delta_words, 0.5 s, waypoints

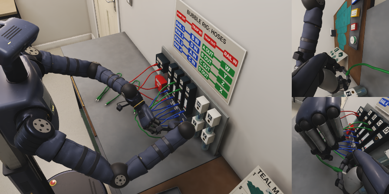R 111 998 720, -15 99 -1, -2 0 100, 0, tips 17 36 106, 19 55 108, 7 45 63, -10 43 56, -22 42 51. L 58 950 737, 73 68 1, -2 0 100, 12, tips 15 -28 124, 15 -66 125, 7 -43 74, -10 -40 66, -22 -39 60. Base. Camera 1157, 0 71 71, 100 0 0

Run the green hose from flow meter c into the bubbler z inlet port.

R left 1 away 23 ccw 2t502514493i504485489m500500500r500501500l500500500 L left 2 away 21 ccw 2 close 1t500500500i500500500m500500499l501500499 B500500468
